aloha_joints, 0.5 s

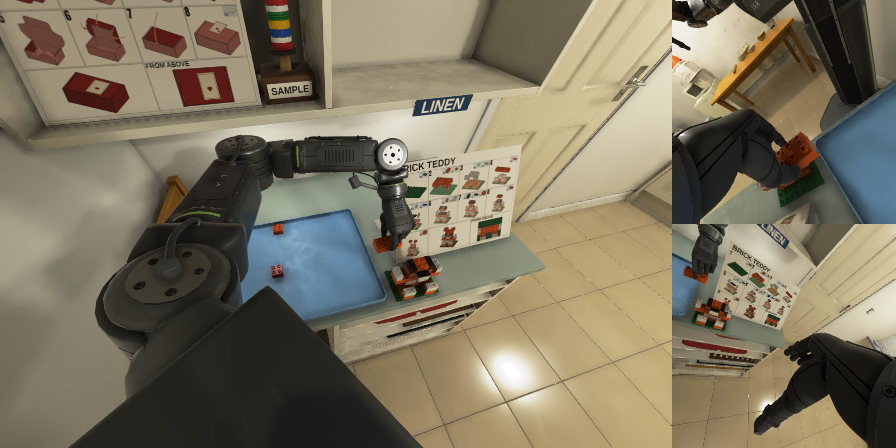R joints 6 99 27 142 101 -72 35, 351 -241 366, 0 0 -100, 92 39 0, 81, tips 13 -10 103, 18 89 104, 3 90 105, -11 90 102, -24 88 86. L joints 75 54 -81 99 118 -81 -79, 439 185 169, -1 0 -100, 50 87 0, 15, tips 12 -20 104, 12 -57 105, 6 -37 53, -9 -35 47, -18 -35 43. Torso joints 703. Base. Head 43 49. Camera 110 53 611, 48 45 -75, 68 -73 0
[1.316, 0.950, -1.407, 1.723, 2.055, -1.413, -1.385, 0.19, 0.012, -0.020, 0.104, 0.012, -0.057, 0.105, 0.006, -0.037, 0.053, -0.009, -0.035, 0.047, -0.018, -0.035, 0.043, 0.097, 1.720, 0.479, 2.474, 1.758, -1.251, 0.614, 1.00, 0.013, -0.010, 0.103, 0.018, 0.089, 0.104, 0.003, 0.090, 0.105, -0.011, 0.090, 0.102, -0.024, 0.088, 0.086, 0.703, 0.000, 0.000, 0.000, 0.749, 0.849]

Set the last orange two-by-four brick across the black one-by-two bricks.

[1.338, 0.642, -1.433, 1.479, 2.020, -1.414, -1.401, 0.00, 0.016, -0.051, 0.092, 0.018, -0.026, 0.091, 0.006, -0.037, 0.053, -0.009, -0.035, 0.047, -0.018, -0.034, 0.044, 0.099, 1.720, 0.480, 2.476, 1.760, -1.252, 0.616, 1.00, 0.013, -0.010, 0.103, 0.018, 0.089, 0.104, 0.003, 0.090, 0.105, -0.011, 0.090, 0.102, -0.024, 0.088, 0.086, 0.703, 0.000, 0.000, 0.000, 0.747, 0.849]
